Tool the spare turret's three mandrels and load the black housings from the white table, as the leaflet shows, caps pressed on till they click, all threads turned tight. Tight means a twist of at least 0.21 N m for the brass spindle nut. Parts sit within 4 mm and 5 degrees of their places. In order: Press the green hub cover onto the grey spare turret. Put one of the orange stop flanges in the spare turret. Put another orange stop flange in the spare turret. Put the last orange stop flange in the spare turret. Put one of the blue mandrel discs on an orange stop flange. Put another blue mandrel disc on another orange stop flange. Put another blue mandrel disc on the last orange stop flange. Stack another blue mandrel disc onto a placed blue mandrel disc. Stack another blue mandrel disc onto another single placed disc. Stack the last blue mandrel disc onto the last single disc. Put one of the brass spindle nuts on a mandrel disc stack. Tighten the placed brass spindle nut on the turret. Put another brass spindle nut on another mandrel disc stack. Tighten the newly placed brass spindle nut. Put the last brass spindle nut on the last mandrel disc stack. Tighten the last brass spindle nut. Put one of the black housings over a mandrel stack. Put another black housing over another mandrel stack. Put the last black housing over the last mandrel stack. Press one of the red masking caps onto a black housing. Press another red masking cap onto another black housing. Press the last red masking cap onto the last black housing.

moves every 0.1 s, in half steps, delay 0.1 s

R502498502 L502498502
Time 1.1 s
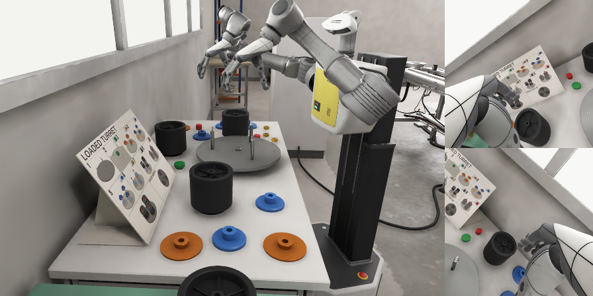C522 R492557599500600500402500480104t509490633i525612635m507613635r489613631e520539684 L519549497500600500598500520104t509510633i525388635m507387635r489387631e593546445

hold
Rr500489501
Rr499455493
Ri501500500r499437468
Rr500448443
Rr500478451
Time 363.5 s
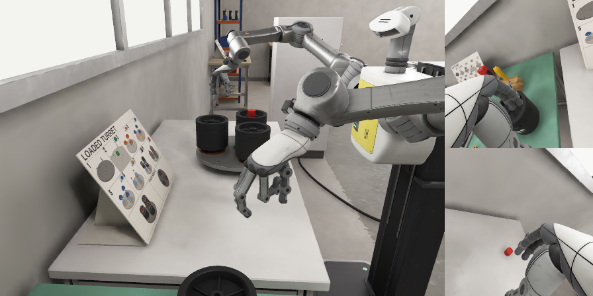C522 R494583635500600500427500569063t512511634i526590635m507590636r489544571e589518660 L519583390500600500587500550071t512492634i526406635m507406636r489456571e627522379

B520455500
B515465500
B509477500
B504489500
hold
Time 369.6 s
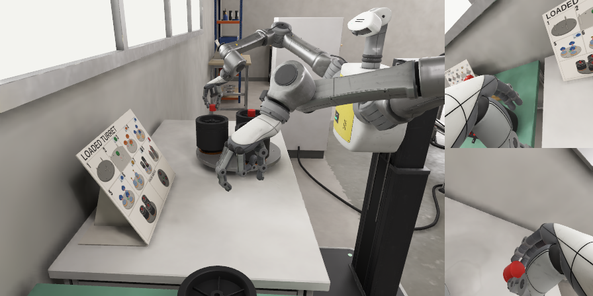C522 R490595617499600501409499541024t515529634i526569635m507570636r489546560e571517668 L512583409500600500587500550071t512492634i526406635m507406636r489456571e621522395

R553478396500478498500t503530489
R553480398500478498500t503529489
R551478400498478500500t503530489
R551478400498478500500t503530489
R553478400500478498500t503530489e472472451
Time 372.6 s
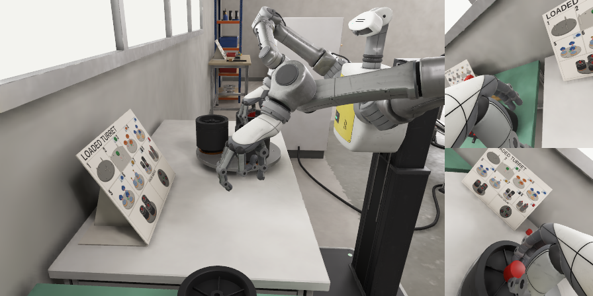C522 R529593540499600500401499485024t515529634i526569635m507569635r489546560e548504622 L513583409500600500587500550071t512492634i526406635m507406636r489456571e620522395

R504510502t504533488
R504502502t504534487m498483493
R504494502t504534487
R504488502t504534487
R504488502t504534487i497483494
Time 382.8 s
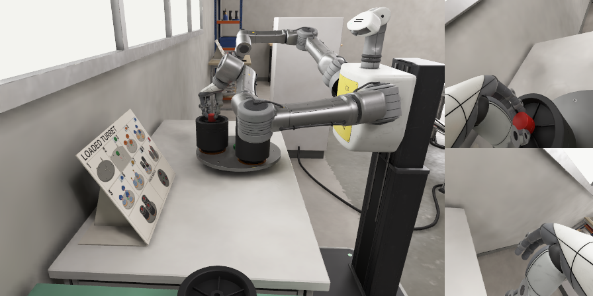C522 R507583700500600500441500581062t512511634i525590635m507590635r489544571e610525688 L489593566501600500577499436024t515470634i525430636m506431635r489454560e525567465

L504520498t501468488
L502520498t501468488i498519493m500515494
L502518498t503467487m500516493
L502510498t504467487i497518494
L504502498t504467487
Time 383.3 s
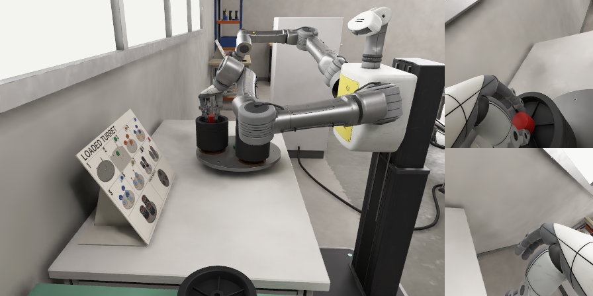C522 R507583700500600500441500581062t512511634i525590635m507590635r489544571e609525688 L489593566500600501577500436024t515470634i527430635m507431635r489454560e525567465

L504494498t504466487m499517493
R502496498 L504488498t504466487
L504486498t504466487
Lt503467487m499516493
Lt503468488
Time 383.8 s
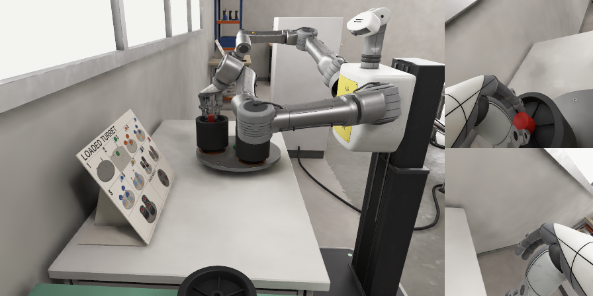C522 R507583700500600500441500581062t512511634i525590635m507590635r489544571e610525688 L489592566501600500577499436024t515470634i526430636m507431635r489454560e525566465

Lt503468488i497517494
Lt503469488
L502498498t502476492i498513496m499512495
L502502498t501492498i499505499m500504499
L502506498t500501500i500499500m501500500
Lm500499500
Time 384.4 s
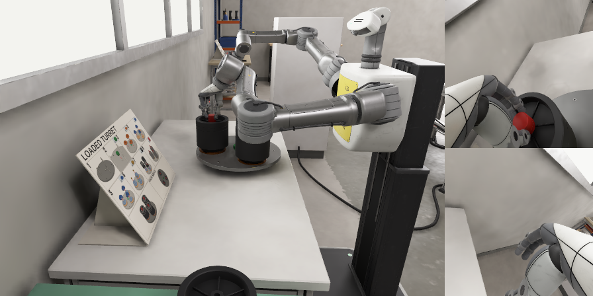C522 R507583700500600500441500581062t512511634i525590635m507590635r489544571e610525688 L489593566501600500577499436026t515472634i526429636m507430636r489454560e525567465

Li500499500
L504494498t500500499i500499500m500499500
L504486498t500502500i500497500m500497500
L504462498t499505500i500493500m500492500r500501503
L510440496t499508500i500491499m500490499r500502506e498458502
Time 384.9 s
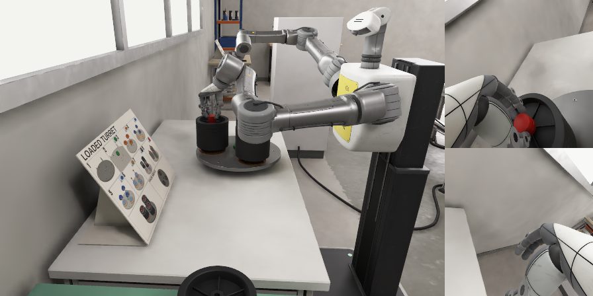C522 R507583700500600500441500581062t512511634i525590635m507590635r489544571e610525688 L489590566501600500577499436034t514475634i526425636m507425636r489454561e525565465

L538426492t499509500i500490500m500489500r500502508
L569422485t498509500i500490500m500490500r500501506
L585424484t499508500i500492500m500492500r500500505
L585430484r500500503
L569442487
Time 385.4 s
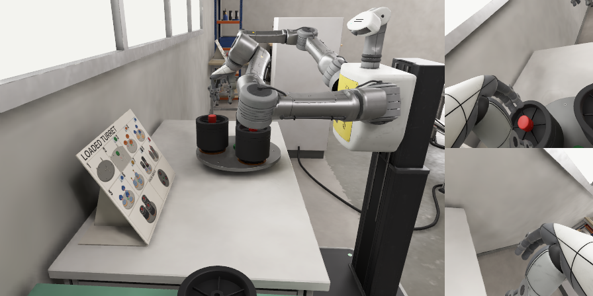C522 R507583700500600500441500581062t512511634i525590635m507590635r489544571e610525688 L505571563500600501577500436061t512488634i526411635m507410635r489456571e525553463

L549458490
L526478493
L510492496
hold
hold
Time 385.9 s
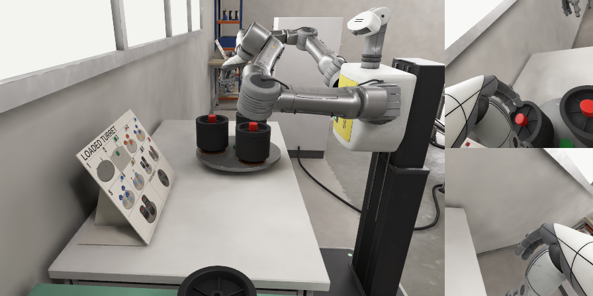C522 R507583700500600500441500581062t512511634i525590635m507590635r489544571e610525688 L511566562501600500577500436062t512488634i526410635m507410635r489456571e526548462

hold
hold
hold
L502498496
hold
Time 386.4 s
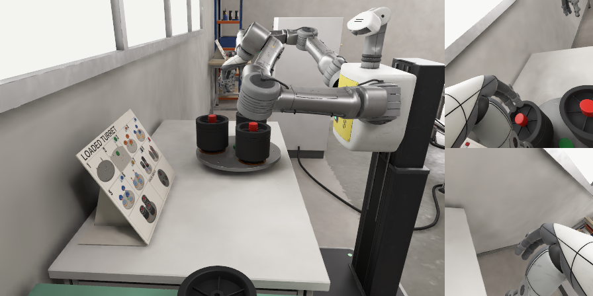C522 R507583700500600500441500581062t512511634i525590635m507590635r489544571e610525688 L511566562501600500577499436062t512488634i526410635m507410635r489456571e526548462

hold
hold
hold
hold
hold
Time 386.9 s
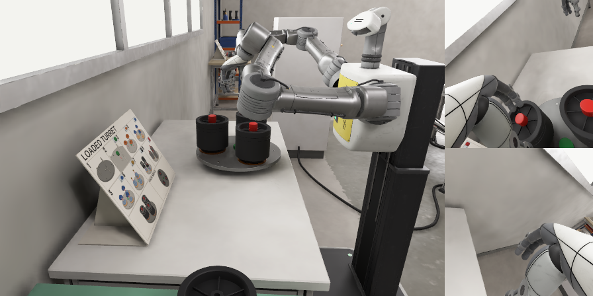C522 R507583700500600500441500581062t512511634i525590635m507590635r489544571e610525688 L511566562501600500577499436062t512488634i526410635m507410635r489456571e526548462

done
